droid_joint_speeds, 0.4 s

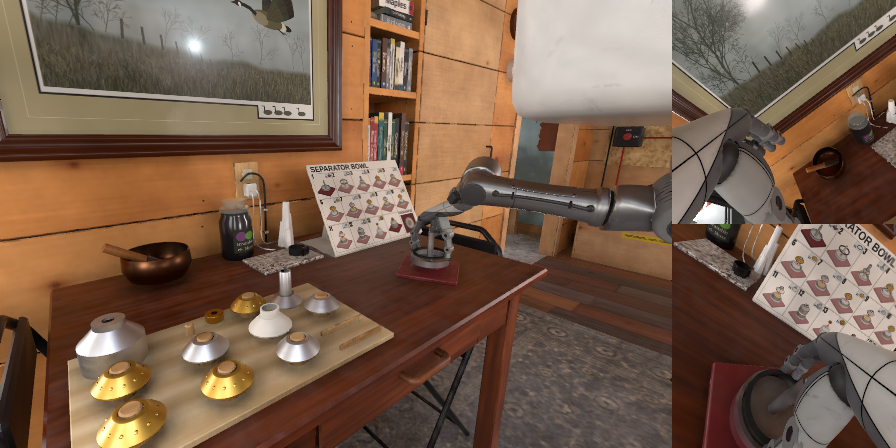R joints -4 37 -14 112 19 -62 30, 524 -397 61, 0 3 -100, 100 -6 0, 84, tips 11 2 134, 26 101 136, 7 102 135, -11 47 60. L joints 81 56 -39 113 70 -105 64, 646 192 603, 0 0 -100, -100 0 0, 104, tips 9 10 133, 25 -112 135, 7 -113 135, -11 -113 131. Torso joints 817. Camera 25 315 351, 76 -60 -25, -62 -79 0

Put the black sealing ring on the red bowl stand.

[0.00, 0.00, 0.00, 0.00, 0.00, -0.01, 0.00, 0.32, -0.001, -0.040, 0.000, 0.000, 0.019, -0.002, -0.001, 0.023, 0.001, 0.000, 0.000, 0.000, 0.00, 0.00, 0.00, 0.00, 0.00, 0.00, 0.00, 0.00, 0.000, 0.000, 0.000, 0.000, 0.000, 0.000, 0.000, 0.000, 0.000, 0.000, 0.000, 0.000, 0.000]
